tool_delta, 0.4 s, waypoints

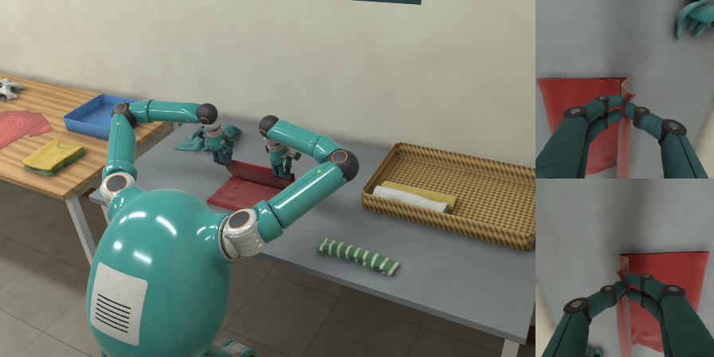R -35 1038 1545, 16 95 27, -47 31 -82, 0, tips 0 -6 143, 12 8 144, -12 9 144. L -247 1037 1668, 15 95 27, 47 -31 83, 0, tips 0 7 143, 12 -9 145, -12 -10 145. Base. Camera 1153, -5 56 82, 100 10 0

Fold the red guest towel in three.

R500536511509499500500t500518490i500487494m500485493 L500464510491500500501t500482490i500514494m500516493 B500500500
